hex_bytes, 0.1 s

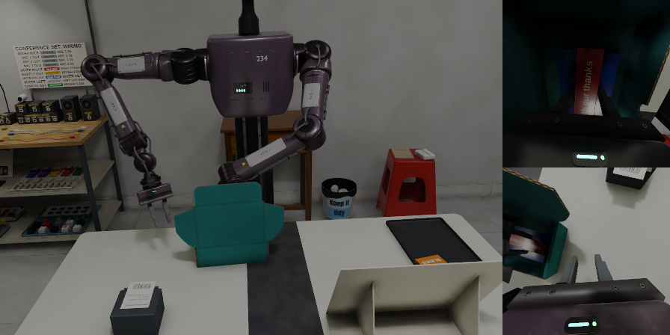R -331 700 1248, 23 92 -32, -91 8 -41, 32. L -102 813 1280, 0 100 0, -5 0 100, 48. Base. Camera 846, -2 38 92, 100 4 0

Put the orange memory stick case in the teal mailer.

800800800800800800B5D7F57FF6D98008008008FE800800800
